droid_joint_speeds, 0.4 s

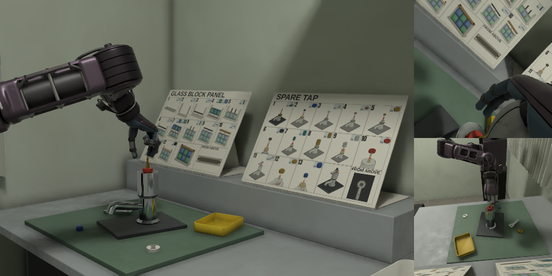R joints 112 31 -110 102 70 -68 79, 558 -62 1009, 0 1 -100, 100 -3 0, 36, tips 12 15 104, 20 64 105, 5 64 105, -8 34 55, -18 33 50. Torso joints 622. Camera -186 -1143 1202, 67 74 -11, 74 -67 1

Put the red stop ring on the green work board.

[0.07, 0.14, -0.01, 0.04, 0.07, 0.02, -0.15, 0.54, 0.000, 0.000, 0.000, 0.000, 0.000, 0.000, 0.000, 0.000, 0.000, 0.000, 0.000, 0.000, 0.000, 0.000, 0.000, -0.001]
